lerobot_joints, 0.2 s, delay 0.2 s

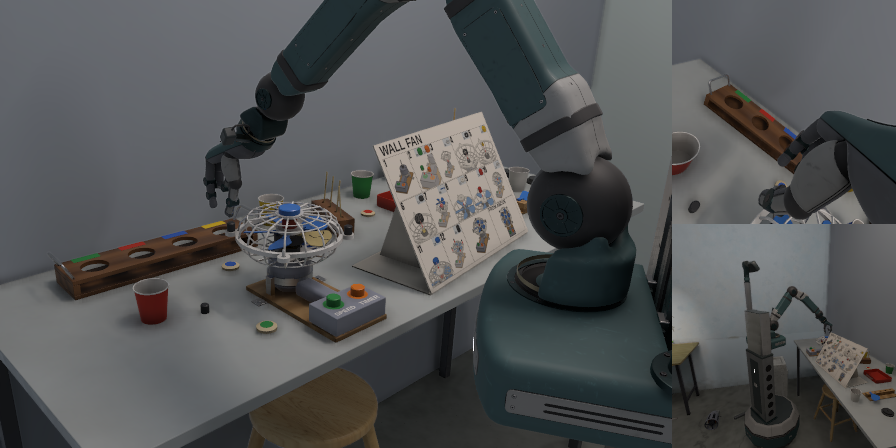R joints 22 28 106 7 12, 620 -203 181, 8 10 -99, 85 -52 2, 20, tips 15 22 125, 15 71 126, 6 43 74. Torso joints 638. Base. Camera 123 785 580, 26 -89 -37, -96 -29 2
{"j1.pos": 22.0, "j2.pos": 28.1, "j3.pos": 106.0, "j4.pos": 7.3, "j5.pos": 11.8, "grip.pos": 21, "thumb_x.pos": 15.3, "thumb_y.pos": 22.4, "thumb_z.pos": 124.7, "index_x.pos": 15.3, "index_y.pos": 71.3, "index_z.pos": 125.6, "middle_x.pos": 6.4, "middle_y.pos": 43.2, "middle_z.pos": 74.1, "t1.pos": 638.5, "forward.pos": 0.0, "left.pos": 0.0, "turn_left.pos": 0.0}

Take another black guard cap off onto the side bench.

{"j1.pos": 26.2, "j2.pos": 28.1, "j3.pos": 106.5, "j4.pos": 5.4, "j5.pos": 23.8, "grip.pos": 21, "thumb_x.pos": 15.0, "thumb_y.pos": 22.1, "thumb_z.pos": 124.7, "index_x.pos": 15.2, "index_y.pos": 71.0, "index_z.pos": 125.6, "middle_x.pos": 6.4, "middle_y.pos": 43.4, "middle_z.pos": 73.6, "t1.pos": 638.5, "forward.pos": 0.1, "left.pos": 0.0, "turn_left.pos": 0.0}
